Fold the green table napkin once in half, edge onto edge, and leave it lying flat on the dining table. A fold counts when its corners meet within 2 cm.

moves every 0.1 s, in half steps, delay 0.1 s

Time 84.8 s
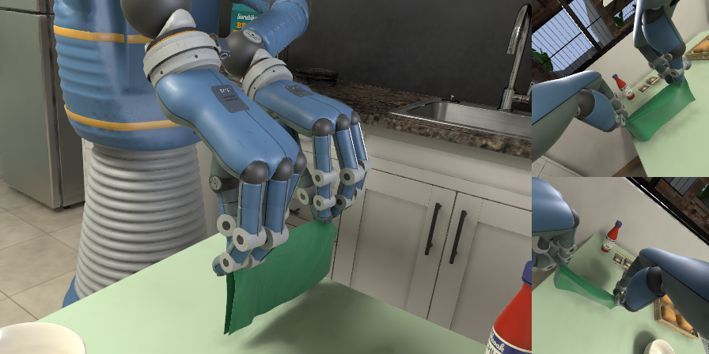C519 R501571380499600501580501440000t527562698i538583701m508579699r478580694e433424461 L530571419529593477437537569000t527435699i538416701m507421699r478419694e513495565

hold
hold
hold
R494496505 L498498507
R490498509 L492500510
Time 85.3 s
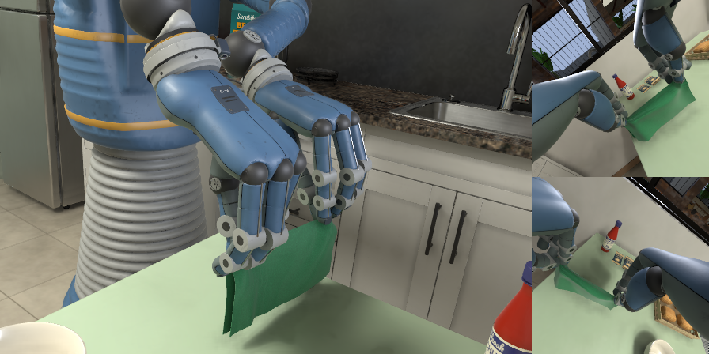C519 R501571380499600501580501440000t527562698i538583701m508579699r478580694e433424460 L530571419529593477437537569000t527435699i538416701m507421699r478419694e513495565

R481500515 L484506518
R471504521 L475510523
R460508531e460504471 L463518531
R450512537e459502473 L456522535501500501500
R446516544e467500479 L451522539504500504500
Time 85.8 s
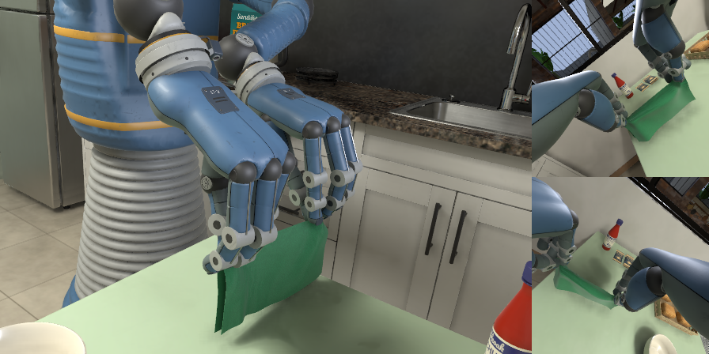C519 R496572383499600500580501440000t527562698i538583701m508579699r478580694e425421457 L525574422529593477437537568000t527435699i538416701m507421699r478419694e515496566

R446518544e494500497 L450520540507500507500
R446518544499500499500 L451516542511500512500
R445520547499498499500 L453514540513500515500
R444524548497498497500 L454512539515500516500
R443526547496500496500 L453512537516500518500
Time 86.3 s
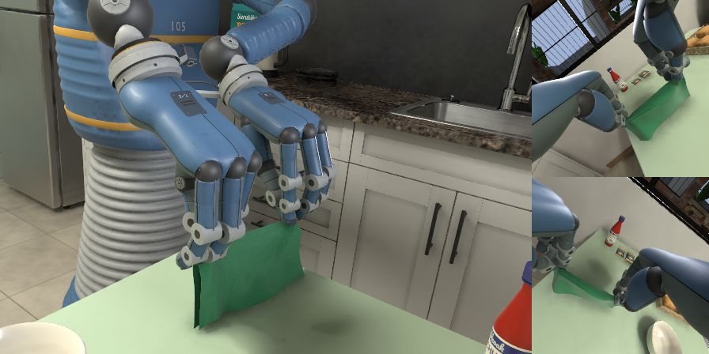C519 R487576390502600499580498440000t527562698i538583701m508579699r478580694e429418462 L515578430523596481435529570000t527435699i539416701m507421699r478419694e518497568

R443528547495500494500 L453512537513500515500e494512500
R444528546492500491500 L451514539511500512500
R447528543491500490500 L451518539505500506500
R446530541489500488500 L450522540501500501500
R446532541489500485500 L449528539499500496500
